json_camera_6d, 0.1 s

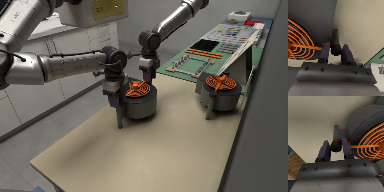R -102 21 708, 1 84 54, 44 -49 75, 34. L 26 -89 871, 2 84 54, 54 -47 70, 34. Base. Camera 535, -1 -84 -54
{"right": {"position": [-0.102, 0.021, 0.708], "rotation": [-0.898, -0.230, 0.375, 0.440, -0.488, 0.754], "gripper": 0.034}, "left": {"position": [0.026, -0.089, 0.871], "rotation": [-0.843, -0.279, 0.460, 0.538, -0.466, 0.702], "gripper": 0.034}, "base": [0.000, 0.000, 0.000]}

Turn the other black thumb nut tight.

{"right": {"position": [-0.102, 0.021, 0.708], "rotation": [-1.000, 0.014, 0.000, -0.007, -0.539, 0.842], "gripper": 0.034}, "left": {"position": [0.026, -0.089, 0.872], "rotation": [-0.995, -0.038, 0.091, 0.097, -0.544, 0.833], "gripper": 0.034}, "base": [0.000, 0.000, 0.000]}
